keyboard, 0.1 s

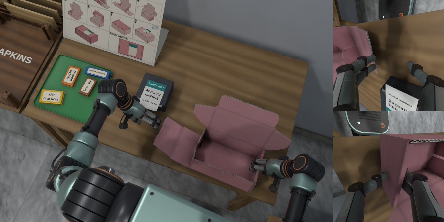R 325 1216 247, -40 90 17, -83 -43 36, 4, tips 0 -10 141, 12 11 144, -12 11 145. L -67 1202 413, 45 87 -20, -80 49 34, 69, tips 0 50 146, 12 -36 147, -12 -36 147. Base. Camera 1279, 0 93 36, 100 0 0

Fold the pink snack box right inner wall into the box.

R> x4 L> x20 thumb 0 -4 0 index 0 2 0 middle 0 3 0
